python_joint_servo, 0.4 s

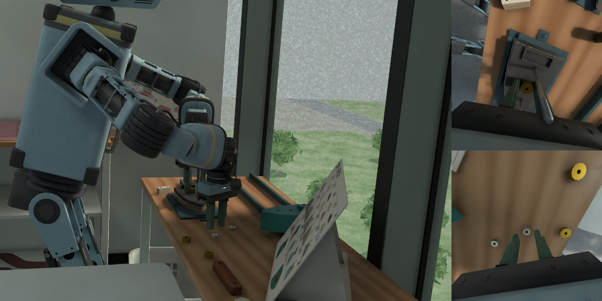R joints 67 61 -81 114 65 -76 -74, 373 -305 842, 0 0 -100, -78 -62 0, 31. L joints 81 12 -98 104 66 -83 20, 332 -12 856, 0 0 -100, 96 27 0, 30. Torso joints 497. Base. Camera 160 -1873 1394, 14 97 -21, 99 -13 6
right.servo_j([1.170, 1.064, -1.416, 1.982, 1.134, -1.335, -1.293])
right.gripper.move(0.031)
left.servo_j([1.412, 0.213, -1.714, 1.810, 1.155, -1.450, 0.349])
left.gripper.move(0.030)
torso.move(0.497)
base.move(0.000, 0.000, 0.000)

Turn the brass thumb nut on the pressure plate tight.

right.servo_j([1.167, 1.062, -1.418, 1.977, 1.133, -1.332, -1.294])
left.servo_j([1.398, 0.213, -1.706, 1.804, 1.149, -1.456, 0.440])
left.gripper.move(0.019)
torso.move(0.498)
